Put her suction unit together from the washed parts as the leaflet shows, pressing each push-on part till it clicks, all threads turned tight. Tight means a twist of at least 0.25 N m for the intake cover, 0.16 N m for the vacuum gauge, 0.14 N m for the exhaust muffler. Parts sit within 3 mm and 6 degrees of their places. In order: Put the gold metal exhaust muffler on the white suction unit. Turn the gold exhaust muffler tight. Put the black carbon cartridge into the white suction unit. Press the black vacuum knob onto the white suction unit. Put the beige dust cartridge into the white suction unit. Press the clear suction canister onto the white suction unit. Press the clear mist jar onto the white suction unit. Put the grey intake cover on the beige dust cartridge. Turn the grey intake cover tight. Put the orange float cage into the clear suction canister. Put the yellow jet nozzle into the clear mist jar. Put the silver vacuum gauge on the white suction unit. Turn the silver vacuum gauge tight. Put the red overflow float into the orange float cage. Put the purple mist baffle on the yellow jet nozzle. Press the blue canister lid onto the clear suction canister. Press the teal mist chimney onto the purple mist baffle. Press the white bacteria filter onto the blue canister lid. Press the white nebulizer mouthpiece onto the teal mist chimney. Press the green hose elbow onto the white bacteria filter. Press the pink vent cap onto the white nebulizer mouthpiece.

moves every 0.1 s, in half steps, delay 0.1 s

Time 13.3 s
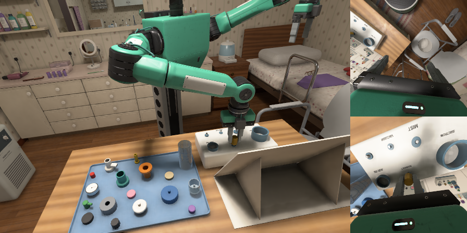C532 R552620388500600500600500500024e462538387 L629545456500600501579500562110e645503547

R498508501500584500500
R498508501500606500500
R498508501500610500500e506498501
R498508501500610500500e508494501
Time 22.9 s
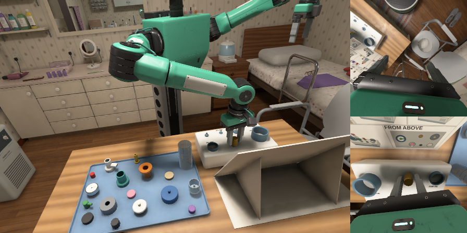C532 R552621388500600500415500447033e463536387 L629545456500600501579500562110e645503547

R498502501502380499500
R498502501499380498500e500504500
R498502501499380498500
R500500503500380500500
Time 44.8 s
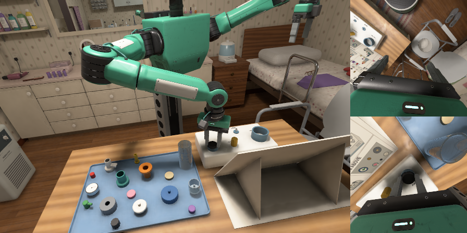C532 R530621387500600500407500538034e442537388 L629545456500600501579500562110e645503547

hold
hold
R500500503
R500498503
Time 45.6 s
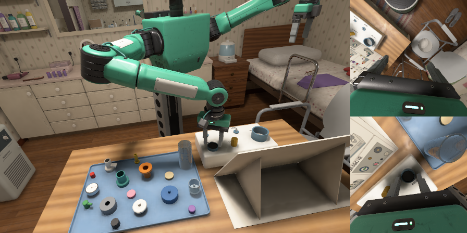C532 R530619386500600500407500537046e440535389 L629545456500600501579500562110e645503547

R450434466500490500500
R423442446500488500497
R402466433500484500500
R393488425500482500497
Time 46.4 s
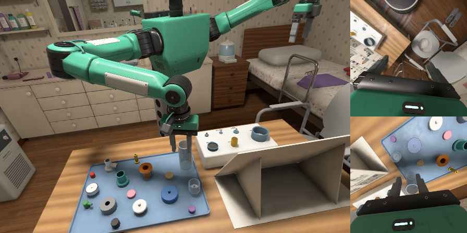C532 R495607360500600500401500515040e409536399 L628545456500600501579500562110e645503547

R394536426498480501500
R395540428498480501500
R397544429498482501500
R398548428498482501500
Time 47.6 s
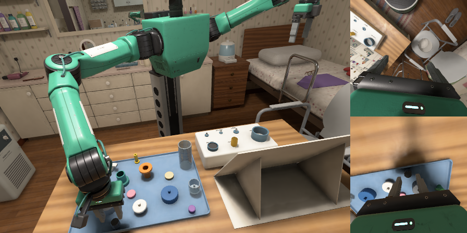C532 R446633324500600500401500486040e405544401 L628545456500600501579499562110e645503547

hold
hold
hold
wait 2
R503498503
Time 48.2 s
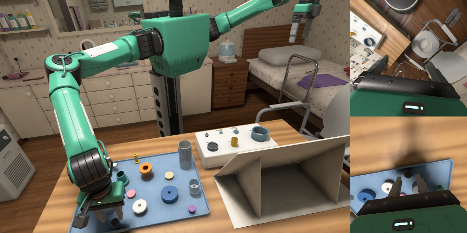C532 R446633325500600500401500486040e405544402 L628545456500600501579499562110e645503547

hold
hold
R501500502
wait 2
R500508503
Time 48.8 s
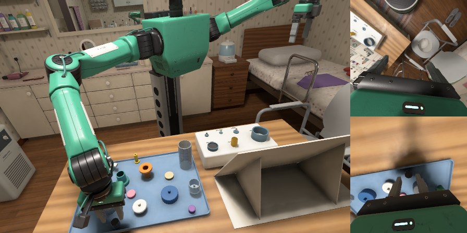C532 R446633325500600500401500486040e405544401 L628545456500600501579499562110e645503547

R501518502
R501530502
R501536502
R500532503
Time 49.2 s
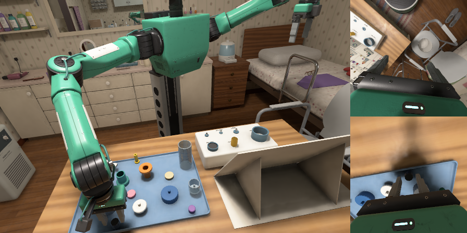C532 R447639324500600500401500486040e407546400 L628545456500600501579499562110e645503547

R500520503
R500510503
hold
hold
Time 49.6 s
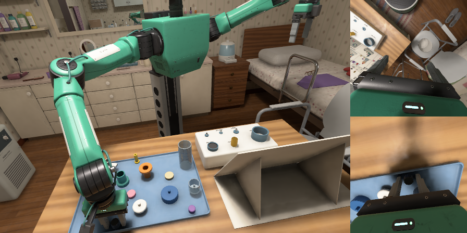C532 R446642324500600500401500486040e408547400 L628545456500600501579499562110e645503547

R503500503500498500473
hold
hold
hold
R500498503
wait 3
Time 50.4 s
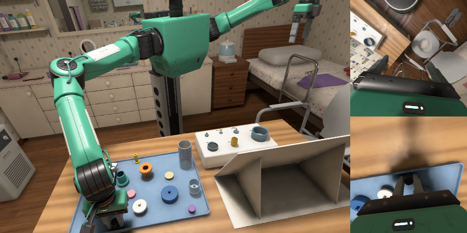C532 R447642324500600500401500486025e408547400 L628545456500600501579499562110e645503547

R501494502
R503484503
R515468509499496498500
R533454515500490500500
R564446528500484500500
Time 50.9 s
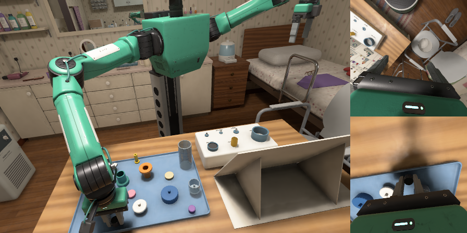C532 R449637325500600500401500483025e406545401 L628545456500600501579499562110e645503547

R591446540500476500500e514474491 Le499500493
R607452550500470500500
R613456558502466499500
R613462563502464499500
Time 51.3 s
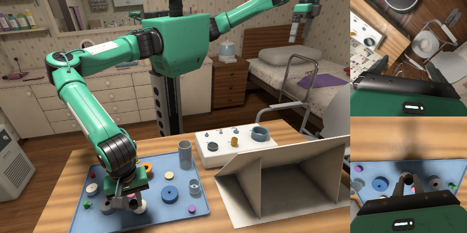C532 R468626334500600499406500465025e409541399 L629545456500600501579499562110e645504547

R610462566500462500500
R606466571500460500500e541482480
R607468575502458499500e549476478
R604472581502460499500
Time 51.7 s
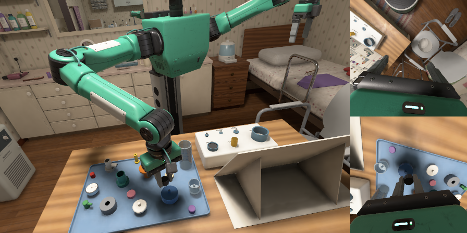C532 R491618348500600499420500440025e416537396 L628544456500600501579499562110e645503547

R600474586500458500500
R597474589500458500500
R593478592502458499500
R589482598502460499500e567482482
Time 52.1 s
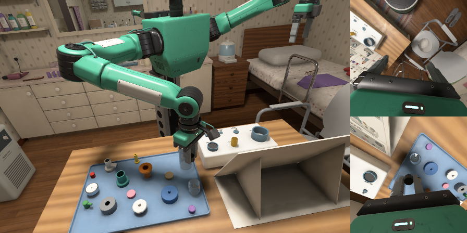C532 R513613367500600499443499418025e427535392 L629545456500600501579499562110e645503547

R585484601500462500500
R581486604500464500500
R577490608502464499500
R571498607502468499500e579488490
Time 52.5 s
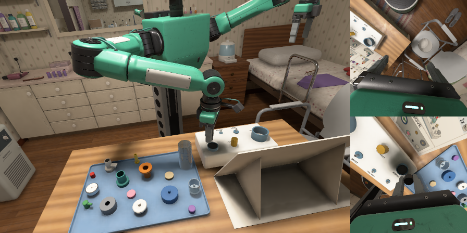C532 R531609388500600499468499405025e442532389 L629545456500600501579499562110e645504547

R562506602502474499500
R548516582500480500500
R532526559500486500500
R514528530502492499500
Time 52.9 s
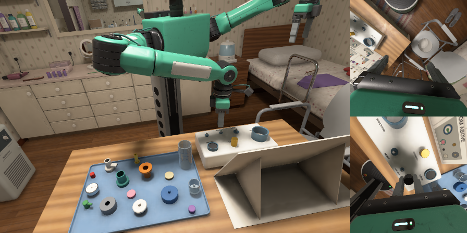C532 R543611408500600499486499401025e456532388 L629545456500600501579500562110e645503547

R502524512
R497514503
hold
hold
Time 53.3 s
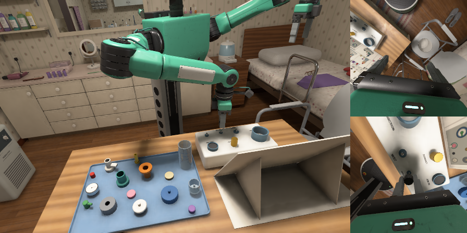C532 R544615410500600500488500401025e457534387 L629545456500600501579500562110e645503547

hold
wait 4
R497502500
hold
hold
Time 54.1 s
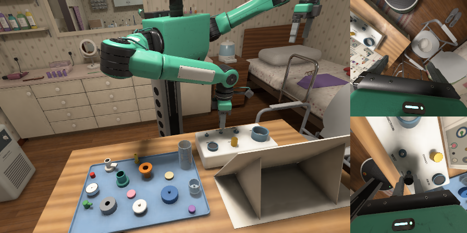C532 R544615410500600500488500401025e457534387 L629545456500600501579500562110e645504547

hold
R498508501
R498514501
R498520501
R498524501
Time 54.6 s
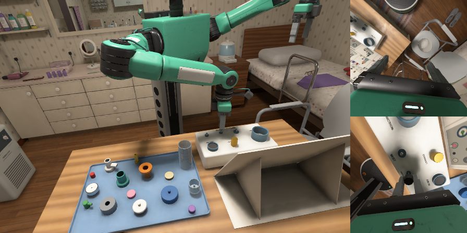C532 R544617410500600500488500401025e458535387 L629545456500600501579500562110e645504547

R497526500
R500526500
R500526500
R498528501
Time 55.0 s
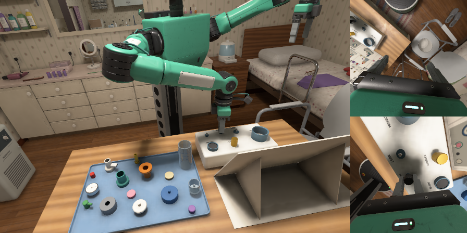C532 R544621410500600500488500401025e458537387 L629545456500600501579500562110e645503547

R498534501
R499522498
R497518500e511500501
hold
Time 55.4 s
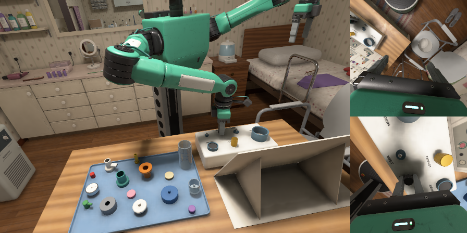C532 R544624410501600500488500401025e459538387 L628545456500600501579500562110e645504547

hold
hold
R499510498
R499504498
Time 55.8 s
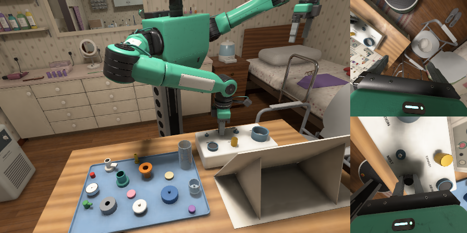C532 R544624410500600500488500401025e459538387 L629545456500600501579500562110e645504547

R499500498
R499496498
hold
hold
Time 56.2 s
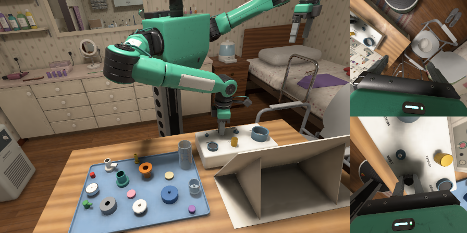C532 R544624410500600500488500401025e459538387 L629545456500600501579500562110e645504547

R498500501
hold
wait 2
R498500501500500500512
hold
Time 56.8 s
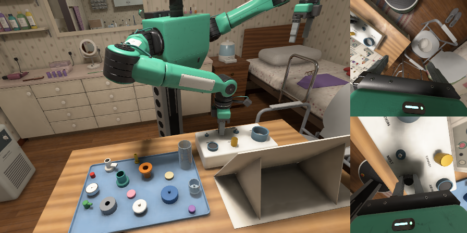C532 R544624410500600500488500401025e459538387 L629545456500600501579500562110e645504547

hold
hold
R498498501
R498490501
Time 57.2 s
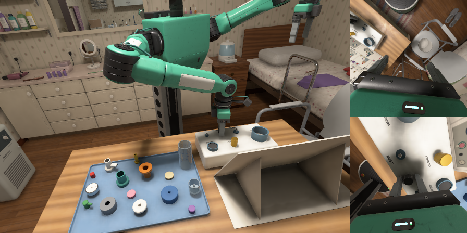C532 R544624410500600500488500401037e459537387 L629545456500600501579500562110e645504547

R496476501
R484462505
R460454514500498500500
R425458528500494500500
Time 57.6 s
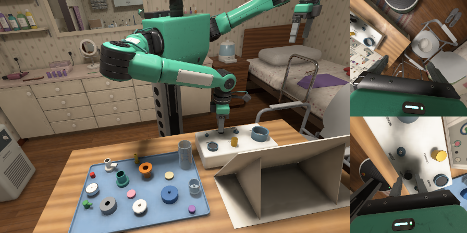C532 R540617411501600500489500401037e454534387 L629545456500600501579500562110e645504547

R394468531500492500507
R372480526501490502500e378490521
R365490511501490502506e363500534
R365500488498490501500e353510547
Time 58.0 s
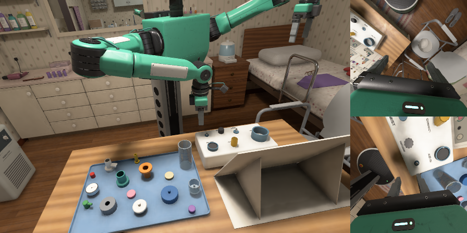C532 R515611415501600500496500400049e428532392 L629545456500600501579500562110e645504547

R373510461500488503500
R393518427501488502500
R415530401501488502500
R441538383498488501500
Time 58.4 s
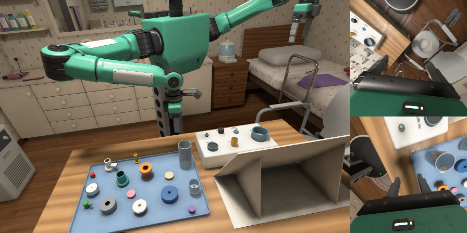C532 R492614401501600500504500400049e401538404 L628544456500600501579500562110e645504547

R463546375498488501500
R482554379498490501500e521500485
R493560393498492501500
R497564417498494501500
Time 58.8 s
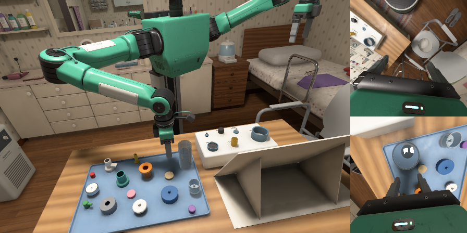C532 R487625376500600501512501401049e403540402 L629545456500600501579499562110e645503547

R500560449498496501500
R501544479
R502526496499498498500
hold
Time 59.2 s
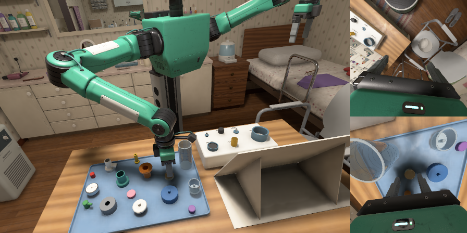C532 R487635369500600501514501401049e408542400 L628545456500600501579499562110e645503547

R501504502
hold
hold
hold
hold
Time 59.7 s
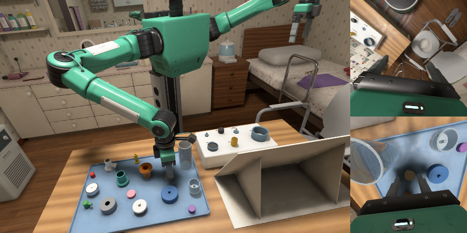C532 R487635369500600500514500401049e408542400 L628545456500600501579499562110e645503547

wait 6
R500506503
R498512501
R496522498
R495528497
R497526500
